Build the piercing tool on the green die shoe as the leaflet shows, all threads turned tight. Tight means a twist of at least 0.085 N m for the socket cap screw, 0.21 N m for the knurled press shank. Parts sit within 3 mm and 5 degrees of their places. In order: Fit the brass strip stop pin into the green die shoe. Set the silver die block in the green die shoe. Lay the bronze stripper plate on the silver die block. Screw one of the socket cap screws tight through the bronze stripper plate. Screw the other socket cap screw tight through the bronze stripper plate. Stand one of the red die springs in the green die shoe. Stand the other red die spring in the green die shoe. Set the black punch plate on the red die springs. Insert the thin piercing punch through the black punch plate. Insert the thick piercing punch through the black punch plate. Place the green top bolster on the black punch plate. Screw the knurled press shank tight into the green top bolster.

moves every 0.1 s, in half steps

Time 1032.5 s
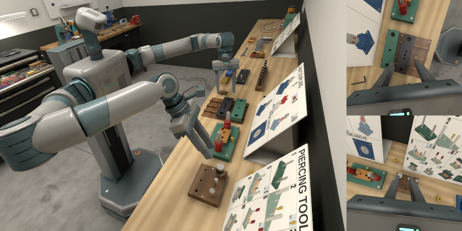C536 R521618353548586482464501407031e414564324 L561634475503598482401505510071e532588565

R429540356500542503497e429532469 L491518469523546500500
R435542368500538503500e441532475 L493520470523546500500
R443540388500532503500 L491526472522544499500
R460526425500522503500 L493540478519536498500
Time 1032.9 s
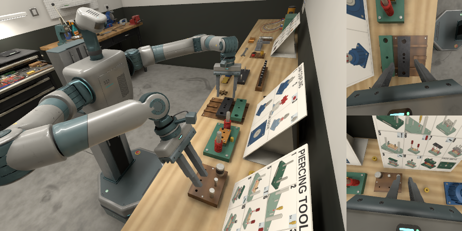C536 R511624332542587473446500416028e403569319 L560637470500600493406502534071e535587554

L495552484514528499500
R491504484500506500500 L496546491
hold
hold
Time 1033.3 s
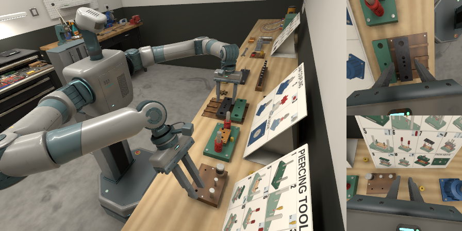C536 R508626326540587471441500419028e400570318 L560644468500600500411500545071e536590549

hold
hold
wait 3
R498498504 L500498503
R499498506
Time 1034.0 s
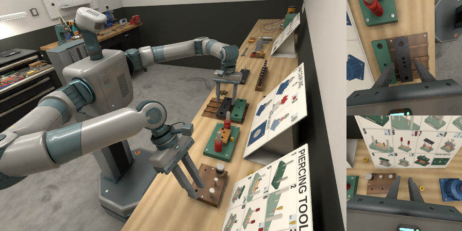C536 R508626327540587471441500419028e400570318 L560645468500600500411500545071e536590549

L501498504
hold
hold
hold
hold
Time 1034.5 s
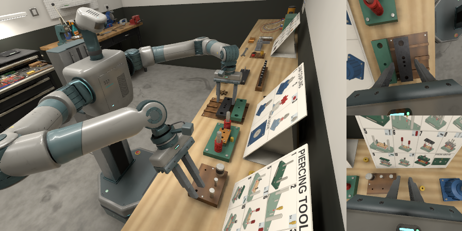C536 R508626327540587471441500419028e401570318 L560645468500600500411500545071e536590549

R498496501 L498518501
L500536500502500499495
L498548501
L500546500
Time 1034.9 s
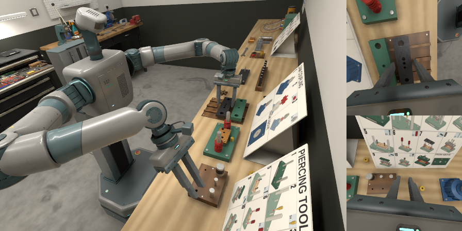C536 R508626327540587471441500419028e401570318 L560649468500600500411500545066e536592549

R498498501 L498534501500500500500
hold
hold
L498500501500500500460
